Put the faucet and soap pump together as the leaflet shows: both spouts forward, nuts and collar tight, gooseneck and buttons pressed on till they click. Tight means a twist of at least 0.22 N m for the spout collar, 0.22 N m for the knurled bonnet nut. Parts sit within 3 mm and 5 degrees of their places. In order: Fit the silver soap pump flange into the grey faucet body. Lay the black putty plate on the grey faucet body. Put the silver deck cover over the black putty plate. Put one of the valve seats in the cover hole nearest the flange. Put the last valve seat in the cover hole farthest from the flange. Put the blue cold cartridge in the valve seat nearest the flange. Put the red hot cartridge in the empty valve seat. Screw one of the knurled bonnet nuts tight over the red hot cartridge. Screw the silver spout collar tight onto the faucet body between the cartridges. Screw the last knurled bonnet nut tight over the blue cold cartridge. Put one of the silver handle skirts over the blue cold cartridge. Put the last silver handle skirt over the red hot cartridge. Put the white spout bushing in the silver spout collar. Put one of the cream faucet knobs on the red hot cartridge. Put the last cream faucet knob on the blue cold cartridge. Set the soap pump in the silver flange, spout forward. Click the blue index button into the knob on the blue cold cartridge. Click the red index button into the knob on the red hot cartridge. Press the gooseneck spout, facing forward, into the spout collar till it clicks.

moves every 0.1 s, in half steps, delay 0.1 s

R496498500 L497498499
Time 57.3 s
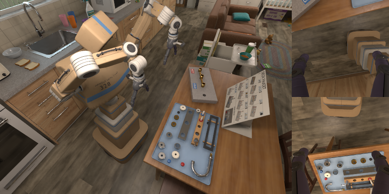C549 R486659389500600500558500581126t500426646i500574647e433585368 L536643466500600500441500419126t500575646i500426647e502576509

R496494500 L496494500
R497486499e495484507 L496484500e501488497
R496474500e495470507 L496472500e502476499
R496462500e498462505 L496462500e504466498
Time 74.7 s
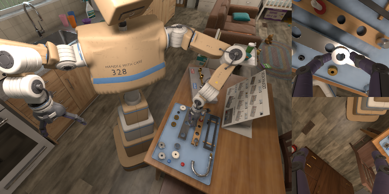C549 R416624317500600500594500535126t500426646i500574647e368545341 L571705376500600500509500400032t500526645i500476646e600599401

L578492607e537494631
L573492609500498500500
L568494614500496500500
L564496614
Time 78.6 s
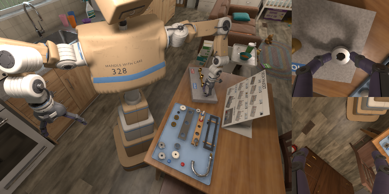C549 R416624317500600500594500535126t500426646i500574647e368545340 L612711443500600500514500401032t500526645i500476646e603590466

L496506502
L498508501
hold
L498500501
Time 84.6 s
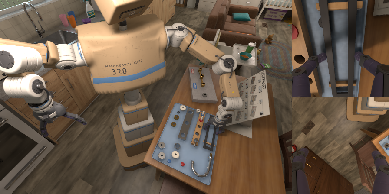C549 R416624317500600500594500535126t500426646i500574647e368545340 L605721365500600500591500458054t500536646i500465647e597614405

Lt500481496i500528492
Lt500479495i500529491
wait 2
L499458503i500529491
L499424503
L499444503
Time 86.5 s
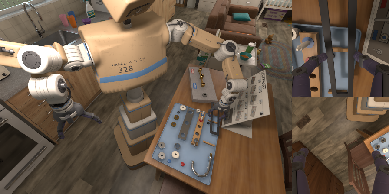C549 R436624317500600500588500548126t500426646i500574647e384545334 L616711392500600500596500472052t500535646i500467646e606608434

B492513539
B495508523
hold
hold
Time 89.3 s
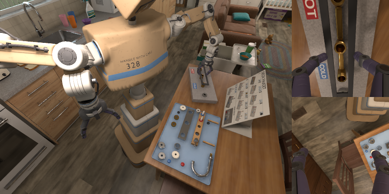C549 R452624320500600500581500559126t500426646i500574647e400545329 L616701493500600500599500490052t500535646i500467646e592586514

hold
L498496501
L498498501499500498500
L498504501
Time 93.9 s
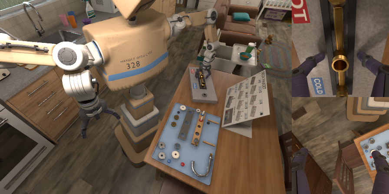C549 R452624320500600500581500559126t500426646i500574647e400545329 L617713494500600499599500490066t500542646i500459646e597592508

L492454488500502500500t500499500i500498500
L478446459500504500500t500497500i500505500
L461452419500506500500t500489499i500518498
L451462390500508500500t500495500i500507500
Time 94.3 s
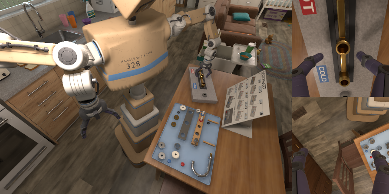C549 R452624320500600500581500559126t500426646i500574647e400545329 L614705488500600499599499488065t500540646i500459646e594589512

L445476378500510500500t500502500i500499500
L443488378501512502500i500493501
L443492378501512502500
L443496378500510500500
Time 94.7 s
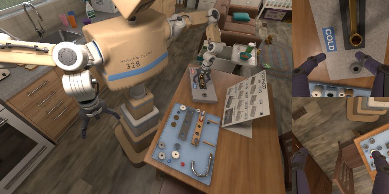C549 R452624320500600500581500559126t500426646i500574647e400545329 L602701461500600499598500480061t500539646i500462646e599592504

L443500377500510500500e540542381
L443504378500510500500
L444504376500510500500
L443508377500510500500
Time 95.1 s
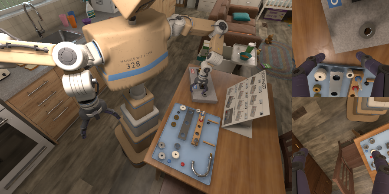C549 R452624320500600500581500559126t500426646i500574647e400545329 L590702434500600499596499473062t500540646i500461646e607601480

L444510380500510500500
L443512381500510500500
L443514381500510500500
L446520384500510500500e449520376
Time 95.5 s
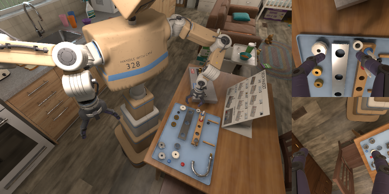C549 R452624319500600500581500559126t500426646i500574647e399545329 L579705407500600500594500466062t500540646i500461646e605609450

L446524384500510500500e436518382
L456526404499510498500e438518408
L469526435497506499500e450518442
L483518466e469512468
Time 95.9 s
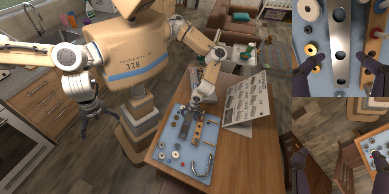C549 R452624319500600500581500559126t500426646i500574647e399545330 L568711384500600501591500459062t500540646i500461646e592614426

L495508489497502499500
L499500503
hold
hold
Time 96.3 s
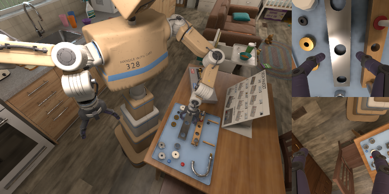C549 R452624320500600500581500559126t500426646i500574647e399545330 L567713381500600500591500458062t500540646i500461646e589615422

hold
hold
L502498504
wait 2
L499502503
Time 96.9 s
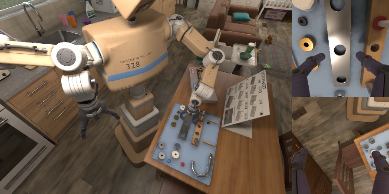C549 R452624319500600500581500559126t500426646i500574647e399545330 L567713381500600500591500458062t500540646i500461646e589615422

L496516502
L496530500500498500500
L498536501
L499534503
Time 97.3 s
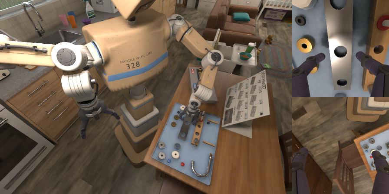C549 R452624319500600500581500559126t500426646i500574647e399545330 L567717381500600500591500459062t500540646i500461646e587618421

L499518503
hold
L501498502
Lt500494500i500506500
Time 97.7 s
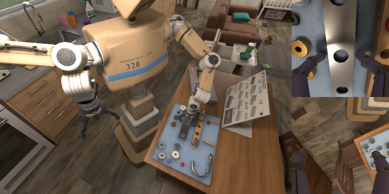C549 R452624319500600500581500559126t500426646i500574647e399545330 L566721381500600500591500459062t500540646i500461646e585620421

Lt500498500i500503500
Lt500492499i500511498
Lt500495500i500505500
Li500505500
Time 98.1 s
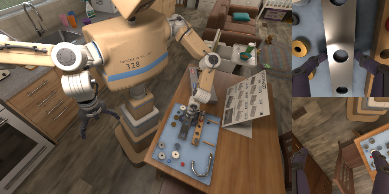C549 R452624319500600500581500559126t500426646i500574647e399545330 L566722381500600500591500459050t500535645i500467646e585621421

Li500504500
Lt500491498i500514497
Lt500484496i500524493
Lt500483495i500526492
Lt500481495i500526492
Li500526492
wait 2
L501472506
L506448513
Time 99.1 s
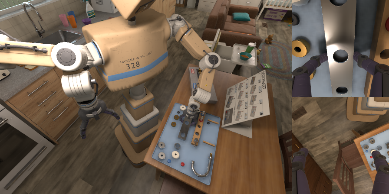C549 R452624319500600500581500559126t500426646i500574647e399545330 L566722381500600500591500459046t500532645i500470646e585621421

L522444541500496500500
L536450569500494500500
L544458587501492502500
L548466595501492502500
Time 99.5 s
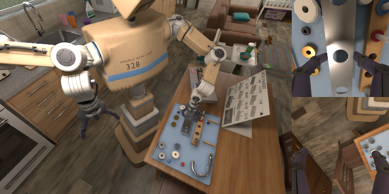C549 R452624319500600500581500559126t500426646i500574647e399545329 L571711389501600499592499461046t500532645i500470646e595615429

L550474598501492502500
L547478597503492501500
L545478598503492501500
L544480596500492500500e522468596
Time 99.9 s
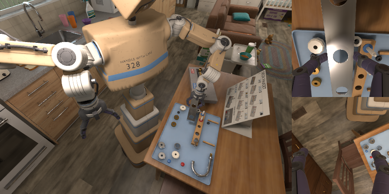C549 R452624320500600500581500559126t500426646i500574647e399545329 L581705410500600500594500467046t500532645i500470646e605610450

L546482600500492500500
L545484598500492500500
L543486599503492501500
L541486598503492501500
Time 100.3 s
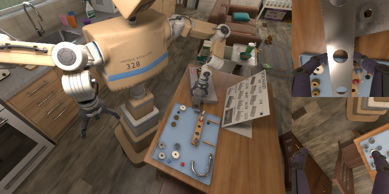C549 R452624320500600500581500559126t500426646i500574647e399545329 L592701431500600499596499473046t500532645i500470646e608603474

L542486600500492500500
L542488600500492500500
L540488601500492500500
L537490600500492500500
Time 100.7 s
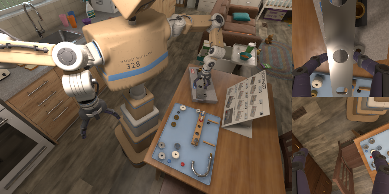C549 R452624320500600500581500559126t500426646i500574647e399545329 L601699453500600500598500479046t500532645i500470646e603596496

L538490602502492499500
L538492602502492499500
L537494600499492498500
L534498599499492498500
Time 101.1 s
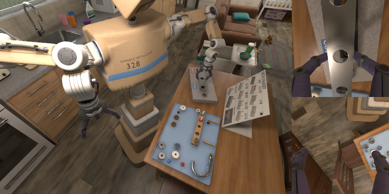C549 R452624320500600500581500559126t500426646i500574647e400545329 L610698475500600500599500485046t500532645i500470646e595589510

L527504583500492500500e481492525
L518508560
L510504531
L501500511501498497500
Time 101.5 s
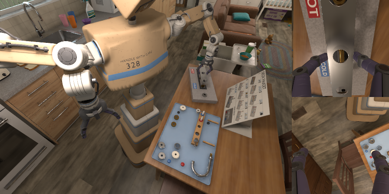C549 R452624320500600500581500559126t500426646i500574647e400545329 L616699492500600500599500490046t500532645i500470646e590586516

hold
hold
hold
L498496501
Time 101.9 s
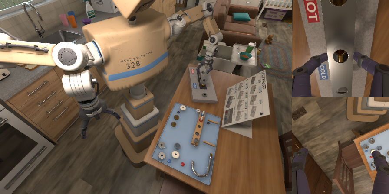C549 R452624320500600500581500559126t500426646i500574647e400545329 L617699494501600500600499490046t500532645i500470646e590586516

L497496499
L496494497
hold
hold
hold
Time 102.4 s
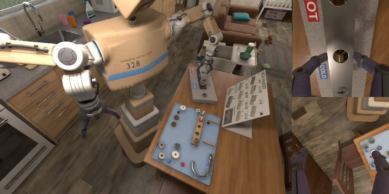C549 R452624320500600500581500559126t500426646i500574647e400545329 L617699494501600500600499490046t500532645i500470646e590586516

L496506502
L496516502
L496524502
L496524502
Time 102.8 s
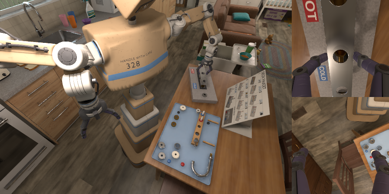C549 R452624320500600500581500559126t500426646i500574647e400545329 L617702494500600500600500490046t500532645i500470646e591586515

L497512499
hold
hold
L498496501
hold
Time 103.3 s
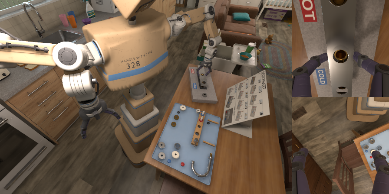C549 R452624320500600500581500559126t500426646i500574647e400545329 L616705494501600500600500490046t500532645i500470646e593588513

L498500501
L497502499
L497504499
L496506502
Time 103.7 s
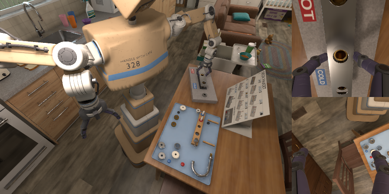C549 R452624320500600500581500559126t500426646i500574647e400545329 L616706493501600500600499490046t500532645i500470646e593588513

L496508502
L496508502
L498506501
L498506501
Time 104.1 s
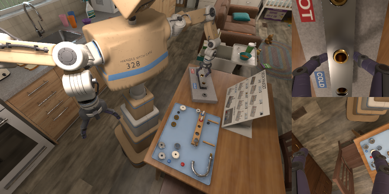C549 R452624320500600500581500559126t500426646i500574647e400545329 L616708494500600500600500490046t500532645i500470646e594589511

L498506501
L498506501
L497506499
L497506499
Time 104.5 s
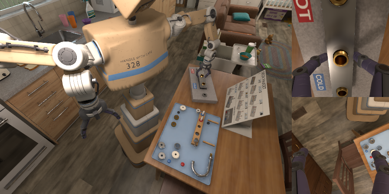C549 R452624320500600500581500559126t500426646i500574647e400545329 L616710494500600500600500490046t500532645i500469646e595590510

L496506502
L496506502
L498504501
L498496501
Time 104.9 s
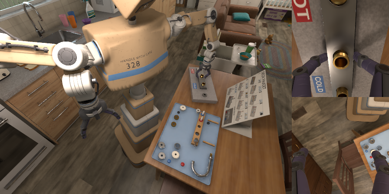C549 R452624320500600500581500559126t500426646i500574647e400545329 L616712494501600500600499491046t500532645i500470646e596591509

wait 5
Lt500488498i500518496
Lt500497500i500504500
Lt500502500i500499500
Lt500503500i500497500
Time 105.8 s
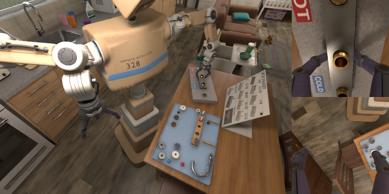C549 R452624320500600500581500559126t500426646i500574647e400545329 L616712494501600500600499490048t500533646i500469646e596591509

Lt500505500i500495500
Lt500505500i500494500
Lt500503500
Li500498500
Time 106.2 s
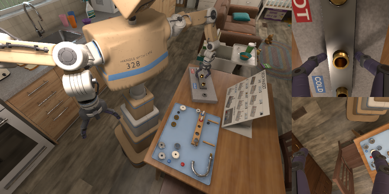C549 R452624320500600500581500559126t500426646i500574647e400545329 L616712494501600500600499490058t500538646i500463646e596591509

L497490499
L497468499
L498448501
L496440502
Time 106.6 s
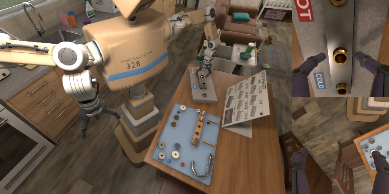C549 R453624320500600500581500559126t500426646i500574647e400545329 L616708494501600500600499490060t500539646i500462646e595590511

L496448502
L498470501
hold
hold
